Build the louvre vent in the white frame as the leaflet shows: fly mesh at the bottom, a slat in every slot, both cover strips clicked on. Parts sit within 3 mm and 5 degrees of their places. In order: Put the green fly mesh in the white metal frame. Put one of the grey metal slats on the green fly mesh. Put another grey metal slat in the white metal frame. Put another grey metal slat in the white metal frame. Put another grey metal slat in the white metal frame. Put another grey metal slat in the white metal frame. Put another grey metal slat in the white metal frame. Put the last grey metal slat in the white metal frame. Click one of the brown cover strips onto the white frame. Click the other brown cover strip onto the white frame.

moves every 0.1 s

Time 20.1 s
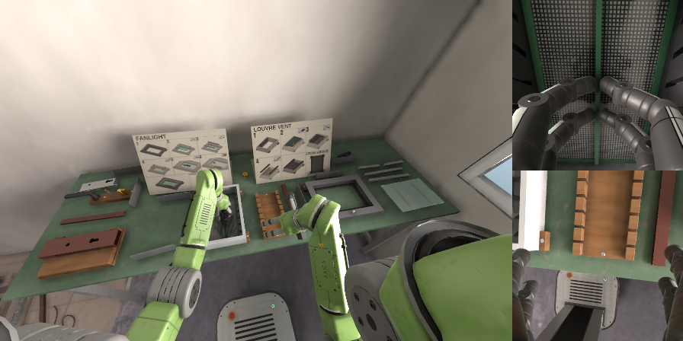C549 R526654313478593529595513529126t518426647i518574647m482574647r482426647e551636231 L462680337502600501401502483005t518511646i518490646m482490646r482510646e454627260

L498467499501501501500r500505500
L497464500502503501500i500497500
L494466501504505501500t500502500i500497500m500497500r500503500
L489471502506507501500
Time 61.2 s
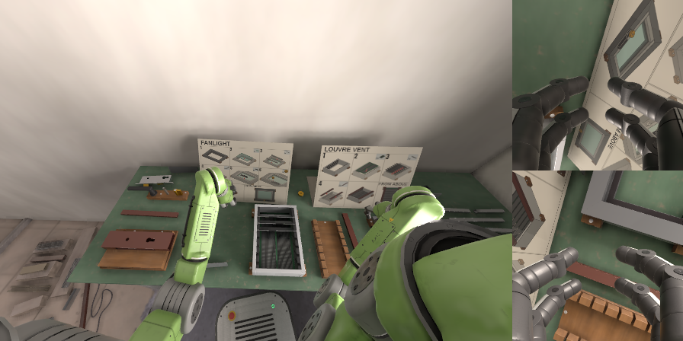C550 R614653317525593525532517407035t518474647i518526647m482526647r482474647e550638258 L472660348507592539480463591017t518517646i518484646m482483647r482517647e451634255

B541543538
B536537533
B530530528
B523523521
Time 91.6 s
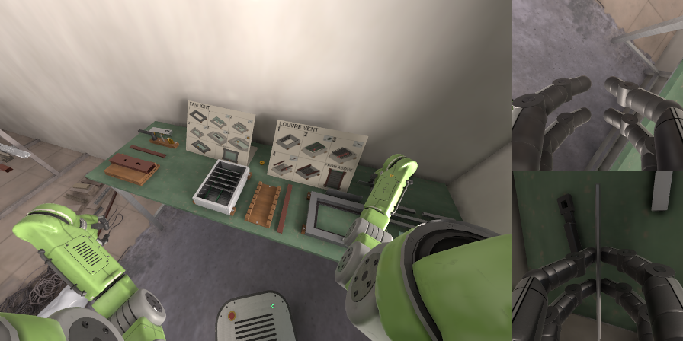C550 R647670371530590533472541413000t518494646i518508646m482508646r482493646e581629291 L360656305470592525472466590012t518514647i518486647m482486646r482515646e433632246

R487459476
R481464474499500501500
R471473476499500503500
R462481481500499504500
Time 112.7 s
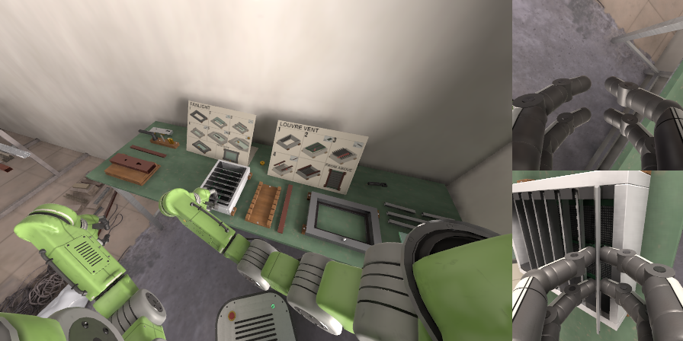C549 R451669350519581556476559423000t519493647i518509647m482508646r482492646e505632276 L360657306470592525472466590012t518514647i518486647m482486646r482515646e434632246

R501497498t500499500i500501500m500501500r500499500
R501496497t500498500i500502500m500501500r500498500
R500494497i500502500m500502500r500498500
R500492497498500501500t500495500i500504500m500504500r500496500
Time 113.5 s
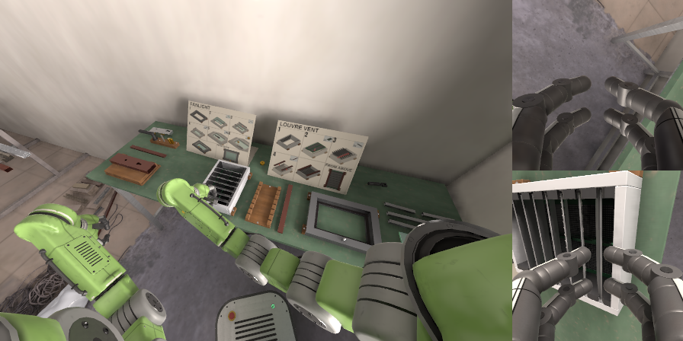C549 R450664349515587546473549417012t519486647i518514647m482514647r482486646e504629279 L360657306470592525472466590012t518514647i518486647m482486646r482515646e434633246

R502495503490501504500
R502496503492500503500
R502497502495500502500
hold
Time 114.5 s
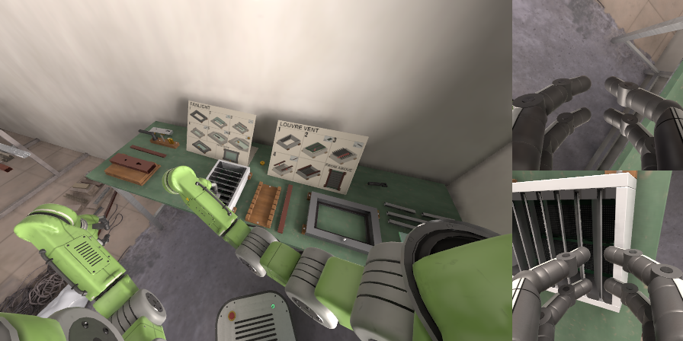C549 R451663350512592537472539412012t519486647i518514647m482514647r482486646e504626283 L360657306470592525472466590012t518514647i518486647m482486646r482515646e434633246

R514494499499493503500t500492500i500508500m500508500r500491500
R521493499499490503500t500492500i500508500m500508500
R528493500498487505500
R532493500498484506500
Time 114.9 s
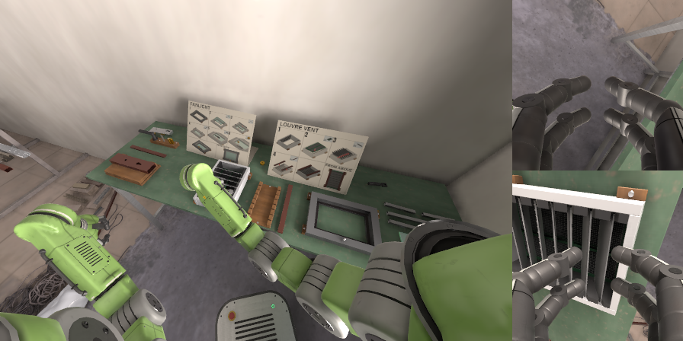C549 R460660350499593536485535408028t519478647i518522647m482522647r482478646e512631281 L360657306470592525472466590012t518514647i518486647m482486646r482515646e434632246

R534494500499482506500
R535494500500481506500
R536495500501482505500
R536495499502482503500
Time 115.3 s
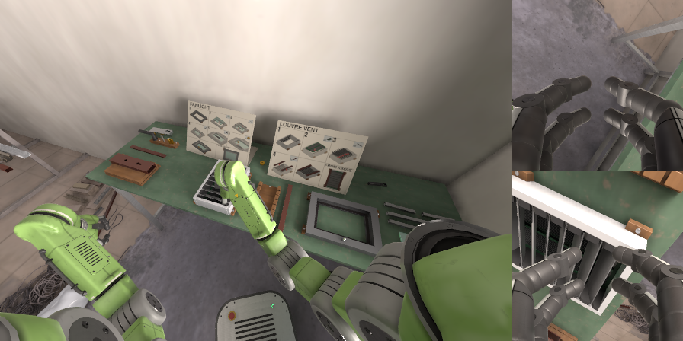C549 R474658350482592534507536407029t519477647i518523647m482523647r482477646e525637277 L360657306470592525472466590012t518514647i518486647m482486646r482515646e433632246

R536497499503483499500
R536498500503483496500
R536499500504483493500
R536500499504483491500
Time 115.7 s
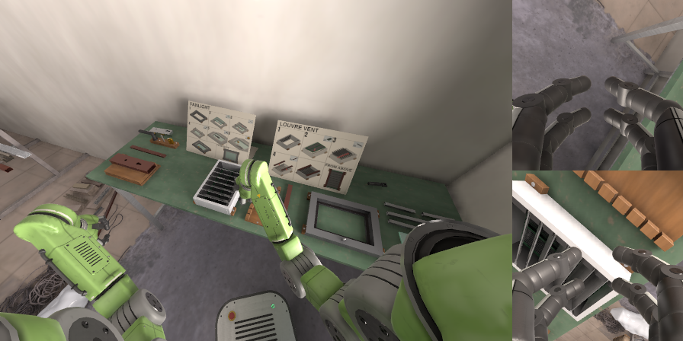C549 R489657351480592534533539414029t519477647i518523647m482523647r482477646e534639273 L360657306470592525472466590012t518514647i518486647m482486646r482515646e433632246

R536500499504483490500
R537500499504483490500
R537500500504484490500
R536500500502484490500
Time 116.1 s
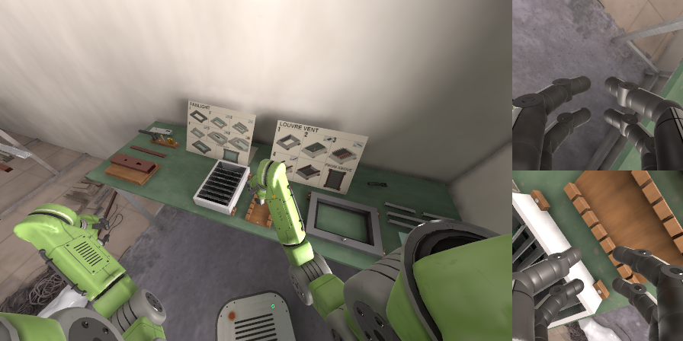C549 R504657351484592535558537427029t519477647i518523647m482523647r482477646e540640269 L360657306470592525472466590012t518514647i518486647m482486646r482515646e433633246

R535501500500484490500
R533503500498484490500
R532504500495484490500
R531505500492485491500
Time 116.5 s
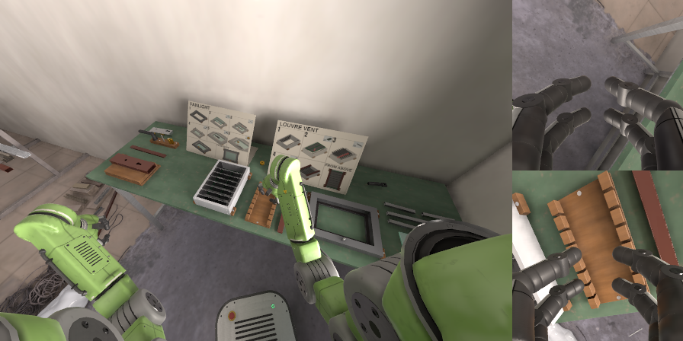C549 R518658351490596527578525442029t519477647i518523647m482523647r482477646e542637269 L360657306470592525472466590012t518514647i518486647m482486646r482515646e433633246

R530506500490485492500
R529506501489485492500
R529506501489485493500
R528508500490486494500
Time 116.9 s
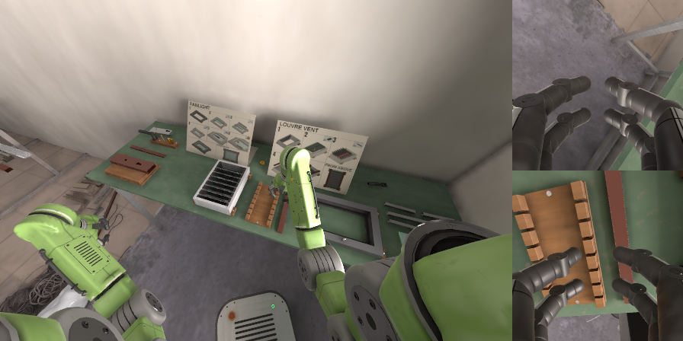C549 R530662351496599510590508458029t519477647i518523647m482523647r482477646e544631274 L360657306470592525472466590012t518514647i518486647m482486646r482515646e433632246

R524512500491488495500
R519518500493490496500
R513524500496493498500
R508530499497496499500
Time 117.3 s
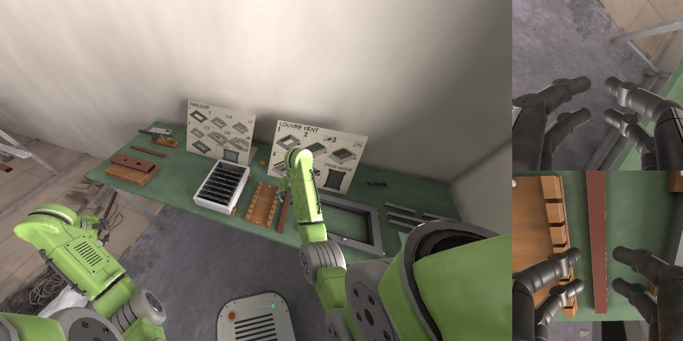C549 R537670351499600500595501470029t519477647i518523647m482523647r482477646e545629277 L360657306470592525472466590012t518514647i518486647m482486646r482515646e433632246

R504529499
R501526499
R500519499
R501512498501500500500
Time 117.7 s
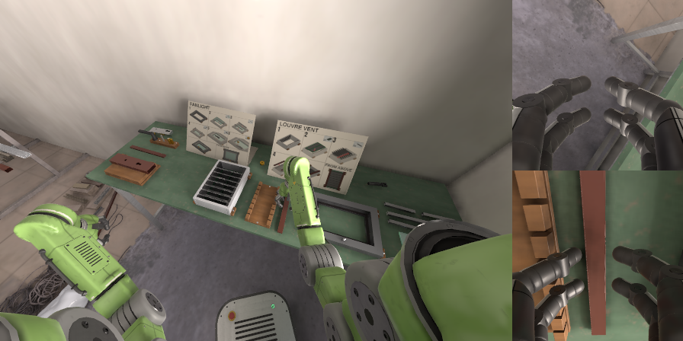C550 R537680351500600499595500470029t519477647i518523647m482523647r482477646e545633276 L360657306470592525472466590012t518514647i518486647m482486646r482515646e433632246

R501505499
hold
hold
hold
R500502499
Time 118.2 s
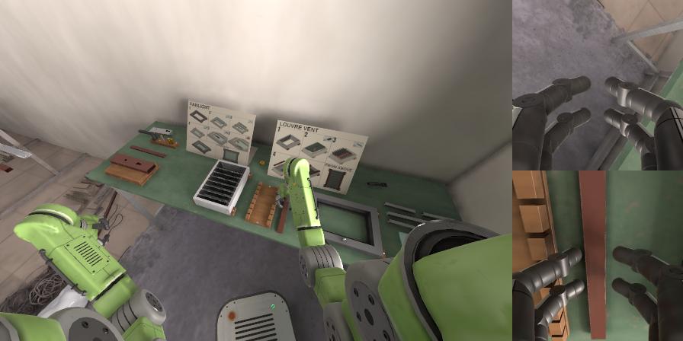C549 R537681351500600500595500470029t519477647i518523647m482523647r482477646e545634276 L360657306470592525472466590012t518514647i518486647m482486646r482515646e433632246

R500504499
R500508500
R500510500t500503500i500496500m500497500r500502500
R500509499t500505500i500494500m500495500r500504500
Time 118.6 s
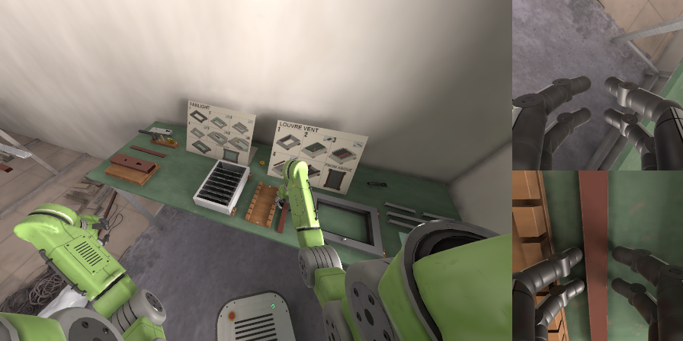C549 R537685351500600499595500470026t519479647i518521647m482521647r482478646e545635276 L360657306470592525472466590012t518514647i518486647m482486646r482515646e433632246

R501507499t500505500m500495500r500504500
Rt500505500i500495500m500495500r500504500
Rt500503500i500495500m500495500r500504500
Rt500501500i500499500m500499500r500505500
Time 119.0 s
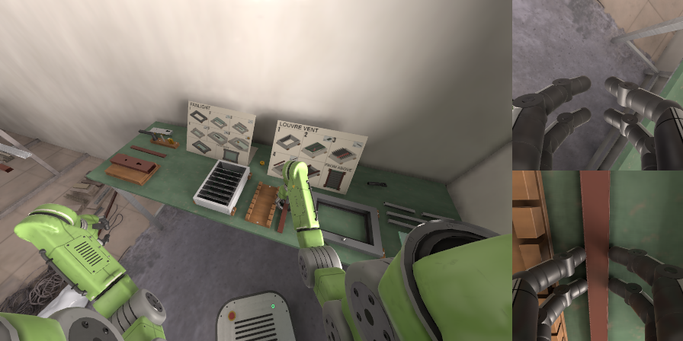C549 R537685352500600500595500470020t519482647i518518647m482518647r482481647e545636276 L360657306470592525472466590012t518514647i518486647m482486646r482515646e433633247

Rt500507497i500490496m500491496r500508497
Rt500519492i500474488m500475488r500524489
R501502498t500528486i500461478m500462478r500536479
R501499498500500500500t500523489i500467483m500468483r500531484
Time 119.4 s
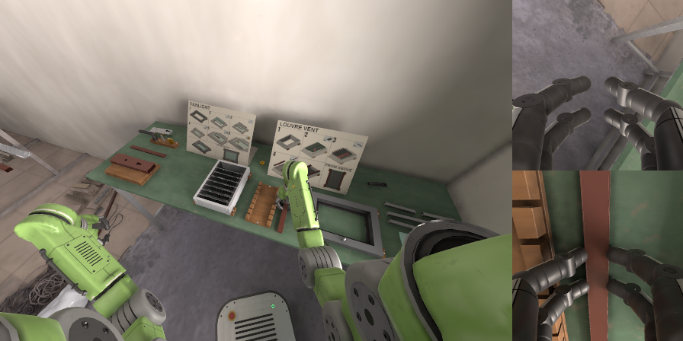C549 R537686351500600500595500470016t519484646i518516646m482516646r482483646e546636276 L360657306470592525472466590012t518514647i518486647m482486646r482515646e433632246

Rt500508497i500489496m500489496r500511496
Rt500499501i500502501m500502501r500499501
Rt500498500i500503500m500503500r500498500
Rt500497500i500503500m500503500r500498500
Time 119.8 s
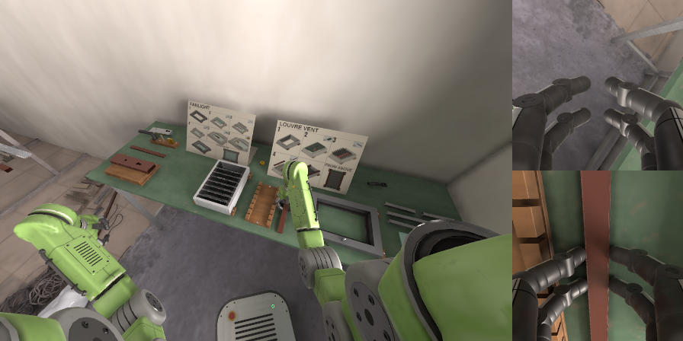C549 R537685351500600500595500470021t519481647i518519647m482519646r482481646e545636276 L360657306470592525472466590012t518514647i518486647m482486646r482515646e433632246

Rt500497500i500502500m500502500r500497500
Rt500495500i500504500m500504500r500496500
Rt500497500m500503500
Rt500498500
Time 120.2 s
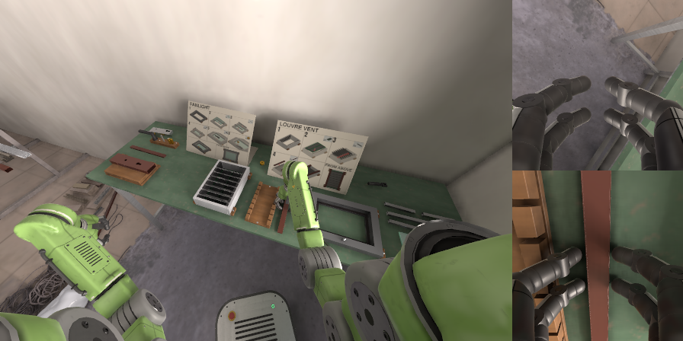C549 R537685351500600500595500470028t518477647i518522646m482522646r482478646e545636275 L360657306470592525472466590012t518514647i518486647m482486646r482515646e433632246

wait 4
R501501499r500499500
R501502499
R501503499
hold
hold
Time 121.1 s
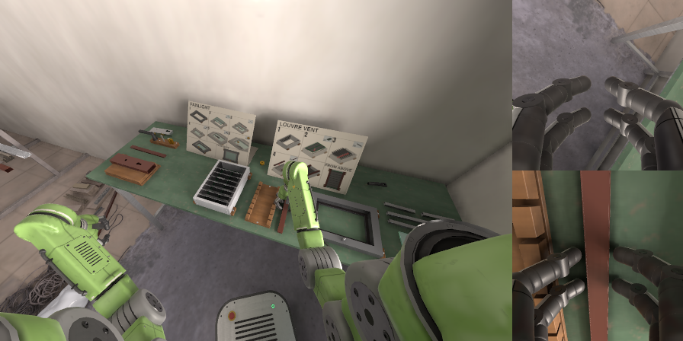C549 R537686352500600500595500470030t518477647i518523646m482523646r482478646e546636276 L360657306470592525472466590012t518514647i518486647m482486646r482515646e433633246

Rt500503500i500498501m500498501r500501501
Rt500505500i500496500m500496500r500504500
Rt500505500
Rt500505500i500495500m500495500r500505500
Rt500505500i500495500m500495500r500504500
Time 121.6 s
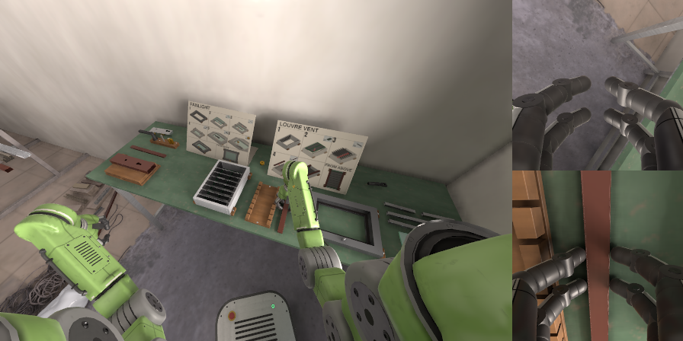C549 R537685352500600500595500470022t518482647i518520646m482520646r482481646e545636276 L360657306470592525472466590012t518514647i518486647m482486646r482515646e433633246

Rt500505500i500495500r500504500
Rt500500499i500500499m500501500r500502500
R501504498t500512495i500484494m500484494r500515494
Rt500523489i500469484m500469484r500530484
Rt500530483i500459475m500459475r500540475
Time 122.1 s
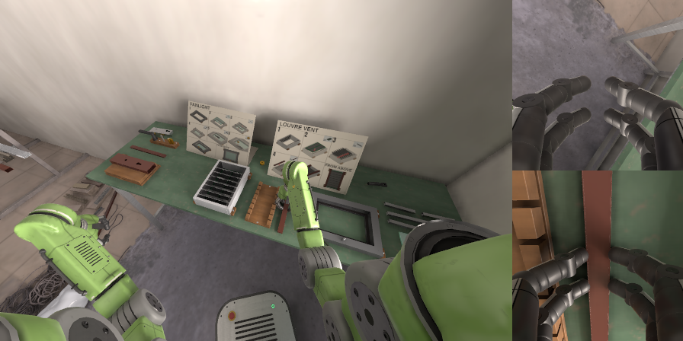C549 R537686352500600500595500470016t518485646i518518646m482517646r482484646e546636276 L360657306470592525472466590012t518514647i518486647m482486646r482515646e433633246

Rt500529484m500460476r500539476
Rr500538477
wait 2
R501501498
R501499498
R501496498
R501493499
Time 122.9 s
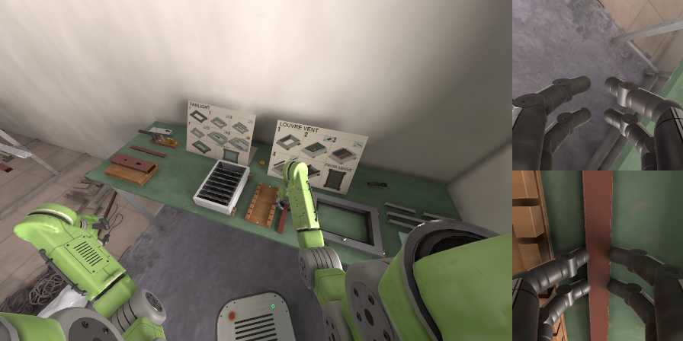C550 R537685351500600500595500470016t518485646i518517646m482517645r482485645e545636275 L360657306470592525472466590012t518514647i518486647m482486646r482515646e433632246

R500491500
R500491499
R500493499
R501495499
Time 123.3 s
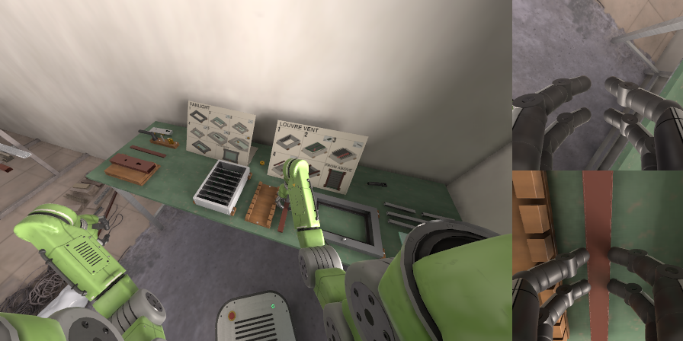C549 R537682351500600500595500470016t518485646i518517646m482517645r482485645e545635276 L360657306470592525472466590012t518514647i518486647m482486646r482515646e433632246

R501497499
hold
hold
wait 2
R501494499
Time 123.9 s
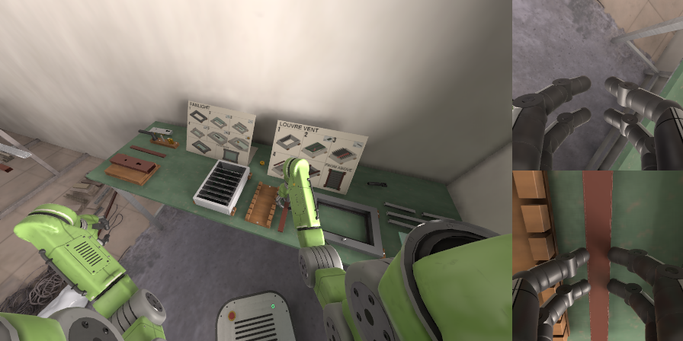C549 R537681351500600500595500470016t518485646i518517646m482517645r482485645e545634276 L360657306470592525472466590012t518514647i518486647m482486646r482515646e433632246

R500487499
R499477500
R497470500501500500500
R491463503504500501500
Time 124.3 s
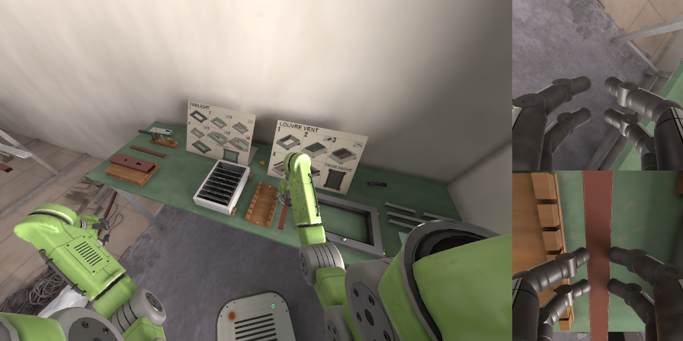C549 R537675351500600501595500470016t518485646i518517646m482517645r482485645e545631277 L360657306470592525472466590012t518514647i518486647m482486646r482515646e433632246

R483461505506500502500
R473463509509500504500
R465469512512500505500e492498502
R458475514514500505500e490502500
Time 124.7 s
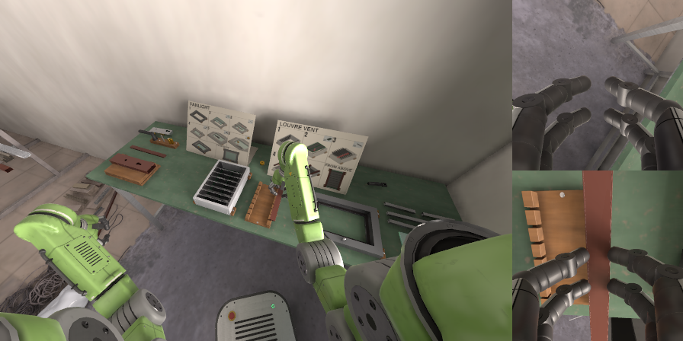C549 R526658356495599514595509471016t518485646i518517646m482517645r482485645e543627278 L360657306470592525472466590012t518514647i518486647m482486646r482515646e433632246

R454481515514500505500 Le501498500
R452488516509500504500
R452496517
R451506518496500499500
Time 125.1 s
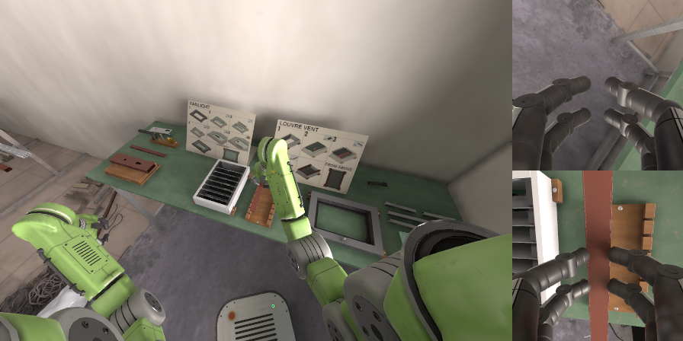C549 R505652363491596526595517472016t518485646i518517646m482517645r482485645e536627282 L360656306470592525472466590012t518514647i518486647m482486646r482515646e433631246

R452513518490500497500
R454519518487500496500
R458522516486500496500
R467520512488500496500
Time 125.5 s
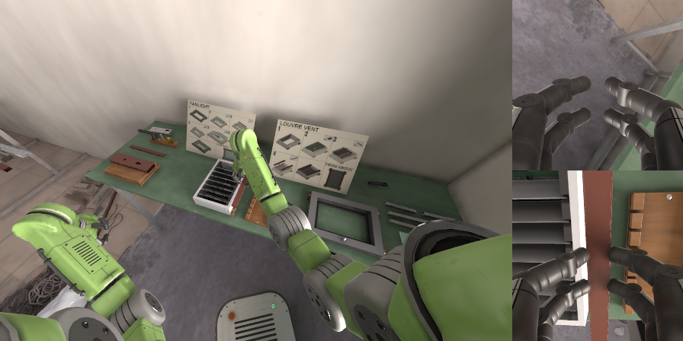C550 R488658369496599511595507470016t518485646i518517646m482517645r482485645e523617298 L360656306470592525472466590012t518514647i518486647m482486646r482515646e433631246

R477516508492500498500
R487512504496500499500
R496508501498500500500
R500504500
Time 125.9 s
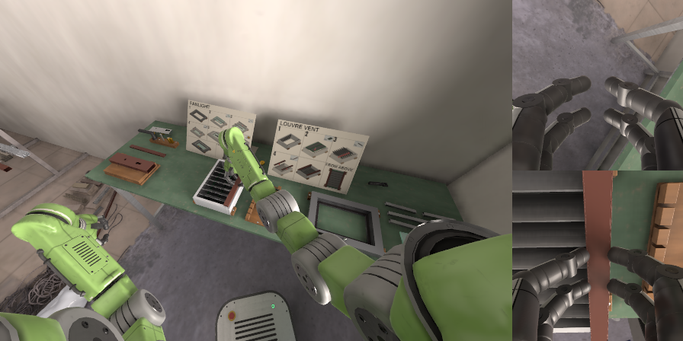C550 R479665372501600500595499470016t518485646i518517646m482517645r482485645e517612305 L360656305470592525472466590012t518514647i518486647m482486646r482515646e434631245

hold
R502500499
hold
hold
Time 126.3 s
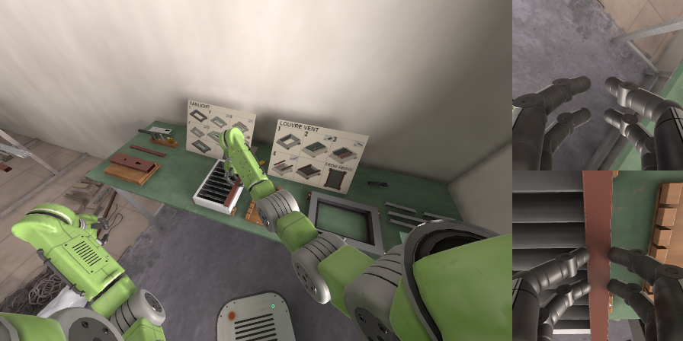C550 R479665372500600500595500470016t518485646i518517646m482517645r482485645e517612305 L360656305470592525472466590012t518514647i518486647m482486646r482515646e434631246

R501500499
R501502499
R501504500
R501506500501500500500
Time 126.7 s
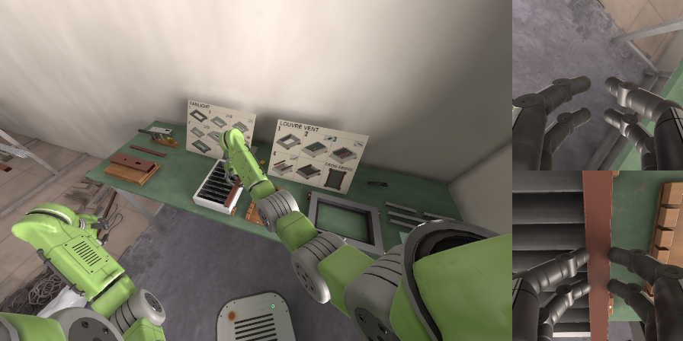C550 R479667372500600500595500470016t518485646i518517646m482517645r482485645e517612306 L360656305470592525472466590012t518514647i518486647m482486646r482515646e434631246

R501507500
R501507499
R501506500
R501506499
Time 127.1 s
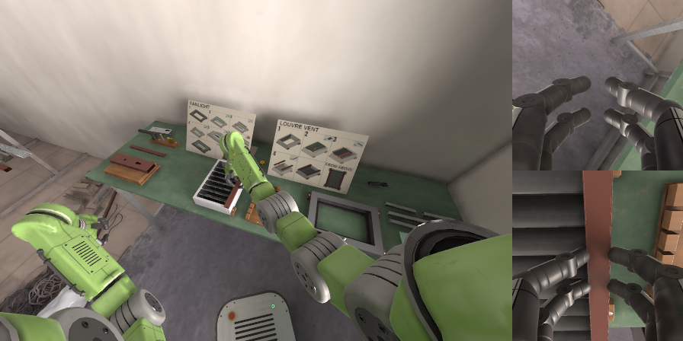C549 R478670373500600501595500470016t518485646i518518646m482517645r482485645e517614305 L360656305470592525472466590012t518514647i518486647m482486646r482515646e433631246

R501507499
R501510499
R501512499
R501513499
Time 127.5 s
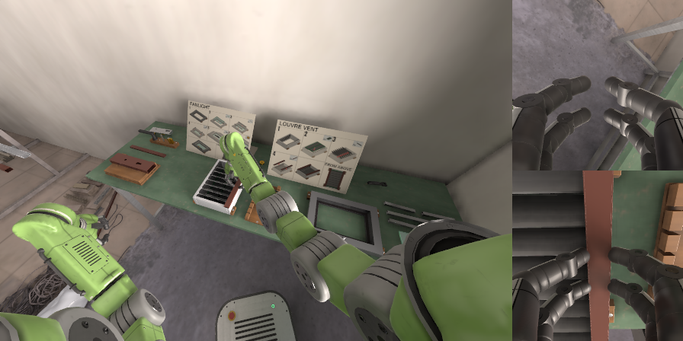C549 R478670374500600501595501470016t518486645i518518645m482517645r482485645e516614307 L360656306470592525472466590012t518514647i518486647m482486646r482515646e433631247

hold
R501511499
R501509499
R501506499
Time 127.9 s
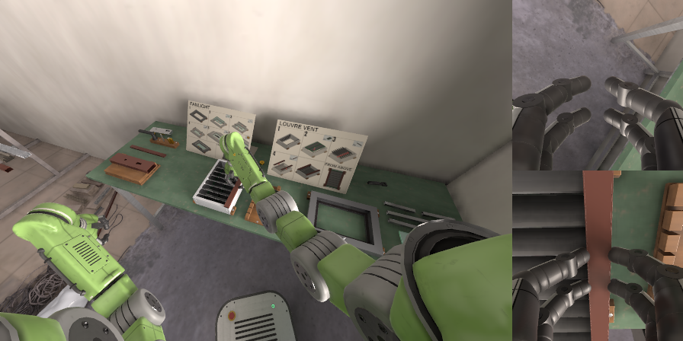C549 R478670374500600501595500470016t518486645i518518645m482517645r482485645e516614307 L360656306470592525472466590012t518514647i518486647m482486646r482515646e433631247

R501502499
R501499499
R501498499
R501497499
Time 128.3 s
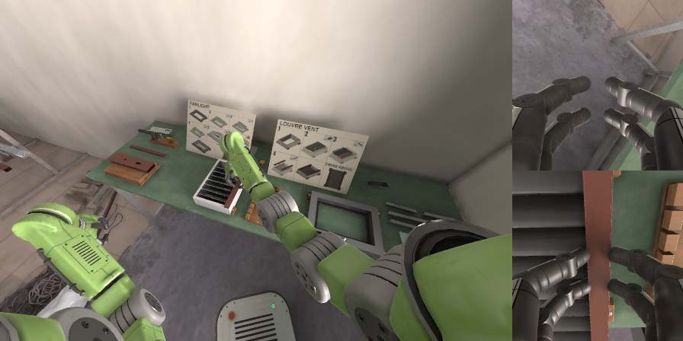C550 R479670373500600500595500470016t518486645i518518645m482517645r482485645e517614305 L360656306470592525472466590012t518514647i518486647m482486646r482515646e433631246

hold
hold
Rt500515494i500478491m500478491r500521491 L505499503500501500500t500506500i500495500m500494500r500505500
R500498499t500501500i500499500m500499500r500501500 L509500509500503500500t500510500i500490500m500490500r500510500
R500499499t500499500i500501500m500501500r500499500 L514501518500505500500t500509500
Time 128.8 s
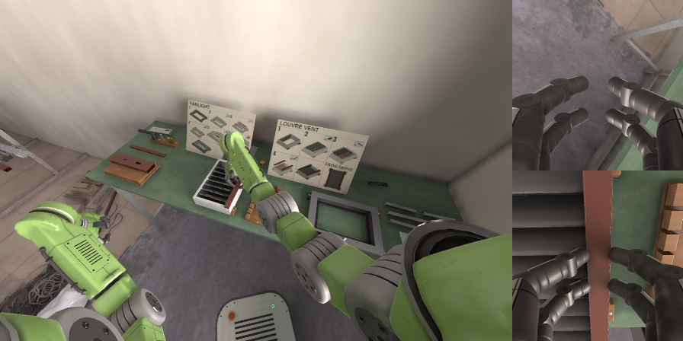C550 R479670373500600501595500470018t518485646i518519646m482518646r482484646e517614305 L362656307470592526474466591021t518519647i518482647m482481646r482519646e434631246

R501500499t500499500i500501500m500501500r500499500 L520501527500507500500
R501501499t500498499i500501499m500501499r500499499 L526502536501510500500
Rt500498499i500501499m500501499r500498499 L531503542501512500500
R501497499t500494500i500504500m500504500r500494500 L533503544501512500500
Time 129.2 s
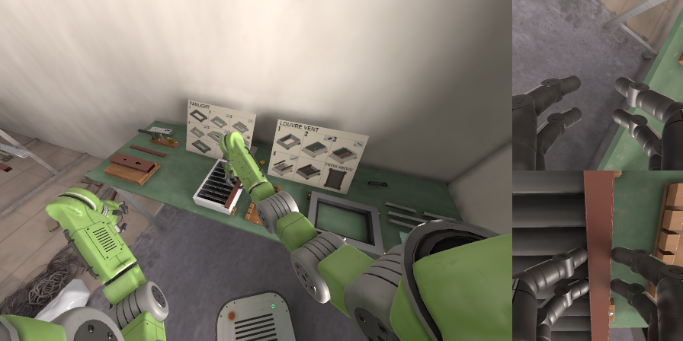C550 R478670373500600501595500470022t518483646i518521646m482521646r482483645e517614305 L370657319473592529484466593032t518524647i518476647m482476646r482524646e434631250

R503492499t500494501i500505501m500505501r500494501 L533503544501512501500
R507487497502501501500i500504501m500504501r500495501 L529503539502511501500
R514483495505502502500i500501501m500501501 L524503531502509500500
R522481493508503503500t500499500i500499500 L518501521502507500500
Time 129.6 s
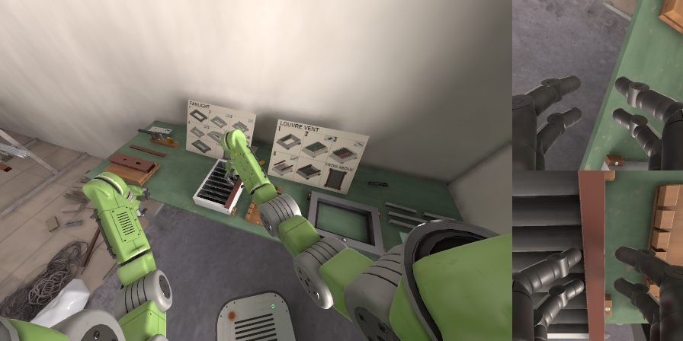C550 R481665372499600504595502469032t518477646i518525647m482525647r482477646e519615302 L383659338478592534501465594032t518524647i518476647m482476646r482525646e435631256

R530481491511504504500i500499500 L512500513501505500500
R538485489513505505500 L506499506
R544488488515506506500
R547491487514506506500
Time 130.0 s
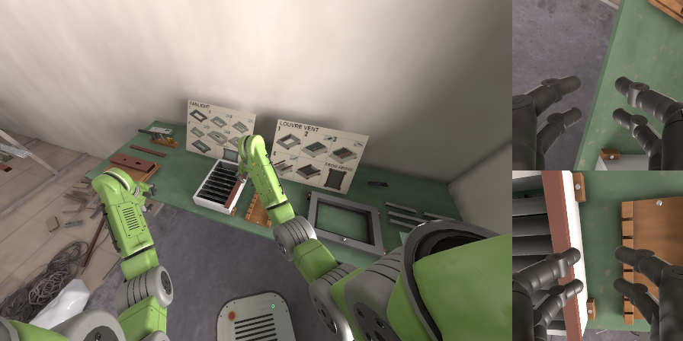C550 R495658369492597523592516464032t518476646i518525647m482524647r482476646e530626289 L386659343480591535505465594032t518524647i518476647m482476646r482525646e435630259

R549493487512506505500
R551495487508507503500 L501499499
R552497487505508501500
R553499487502508499500
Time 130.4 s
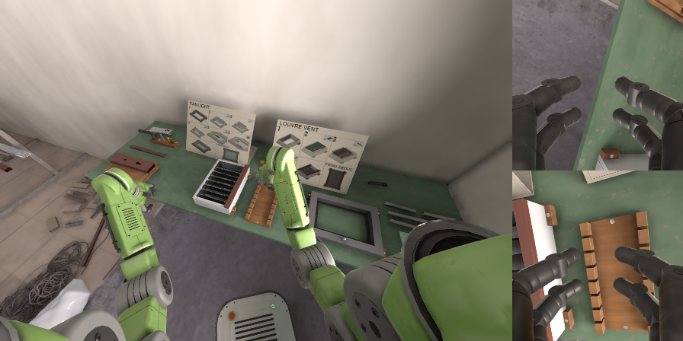C549 R516655364489592537587527458032t518476646i518525647m482524647r482476646e541634275 L386659343480591536505465593032t518524647i518476647m482476646r482525646e435630259

R554501487500508498500
R555501487499508497500
R556500487499508497500
R556500487499509497500
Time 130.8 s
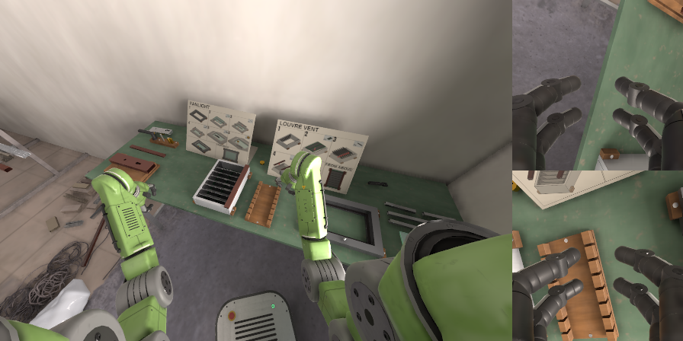C550 R538655359496592538582525449032t518476646i518525647m482524647r482476646e547635268 L386659343480591535505465593032t518524647i518476647m482476646r482525646e435630259

R556501487499509496500
R555500487499508496500
R552501487499508497500
R546501488499507497500
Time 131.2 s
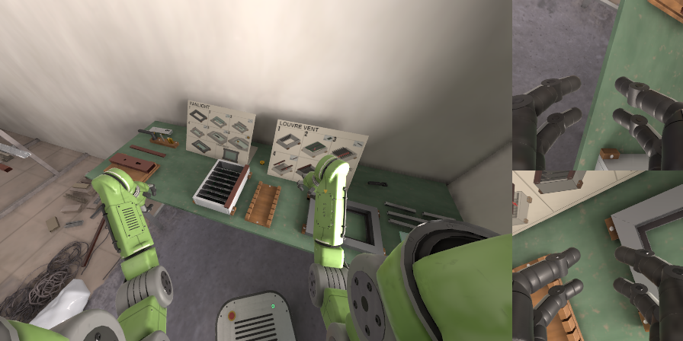C549 R561656354504593537577521439032t518476646i518525647m482524647r482476646e550635264 L386659343480591536505465593032t518524647i518476647m482476646r482525646e435631259

R538500490499506497500
R527500493500504498500
R517500496500503498500
R508500498
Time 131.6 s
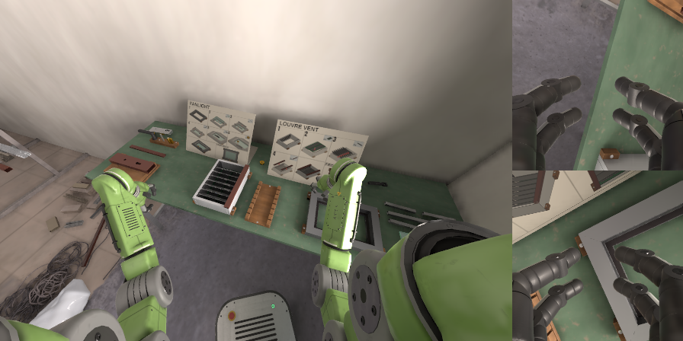C549 R573656351508593537573520435032t518476646i518525647m482524647r482476646e551635263 L386659343480591535505465593032t518524647i518476647m482476646r482525646e435631259

R503499499
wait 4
R500500499
R499500499
hold
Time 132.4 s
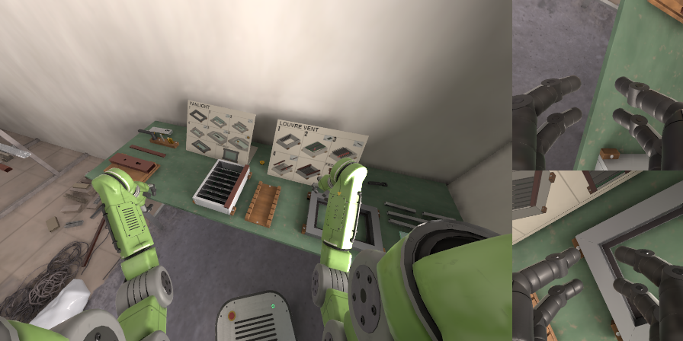C549 R574656351510593536573518434032t518476646i518525647m482524647r482476646e551635263 L386659343480591535505465593032t518524647i518476647m482476646r482525646e435631259

hold
hold
B501502499
B504506497
L500500499 B509512494
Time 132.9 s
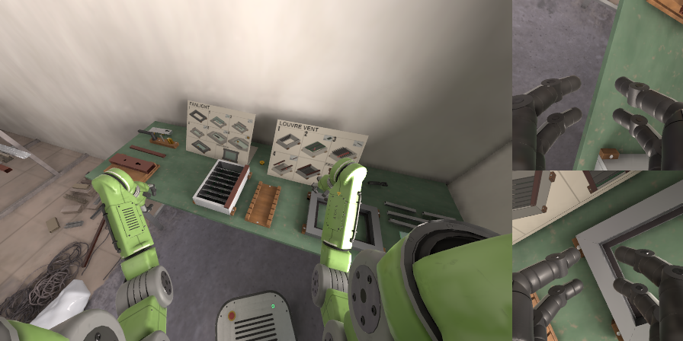C549 R573656351509593536573519434032t518476646i518525647m482524647r482476646e550635263 L386659343479591536505465593032t518524647i518476647m482476646r482525646e434631259

B515519491
B520526488
B524533485
B528538483
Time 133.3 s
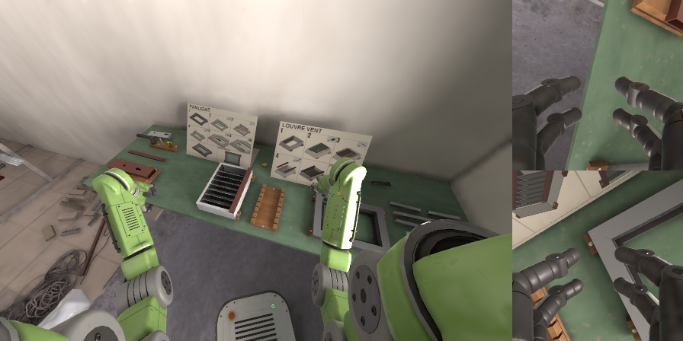C549 R573656352509593536573519434032t518476646i518525647m482524647r482476646e548635264 L385659343479591536505465593032t518524647i518476647m482476646r482525646e432631261

B532543480
B536547478
B539550476
B541553475
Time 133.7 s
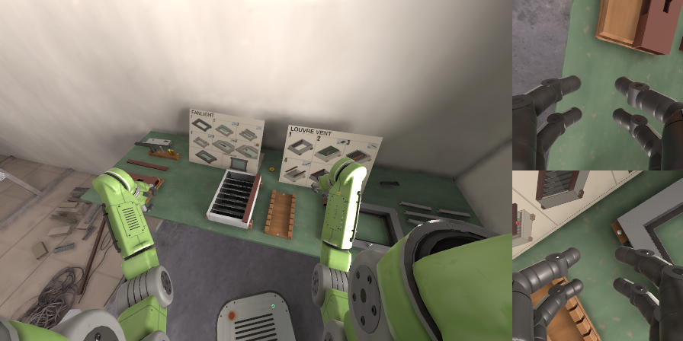C549 R574656352509593536573519434032t518476646i518525647m482524647r482476646e551635264 L386659343479591536505465593032t518524647i518476647m482476646r482525646e434631260

B543556474
B544558473
B545558472
B544557472
